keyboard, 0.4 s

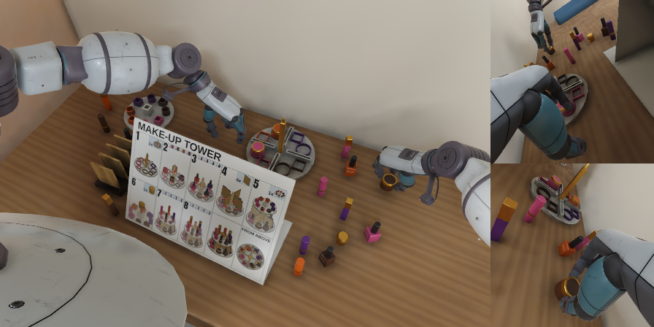R 387 866 585, 12 98 16, -67 -4 75, 19, tips 21 28 153, 24 82 154, 9 54 88. L -66 839 725, 4 100 -7, -94 6 34, 36, tips 21 -19 153, 22 -97 154, 9 -55 92. Base. Camera 923, -1 80 60, 100 1 0

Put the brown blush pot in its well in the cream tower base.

R> a40 r50 w9 k2 q13 x15 middle 0 0 -4 L> a89 f4 w8 k4 q15 j1 middle 0 0 1
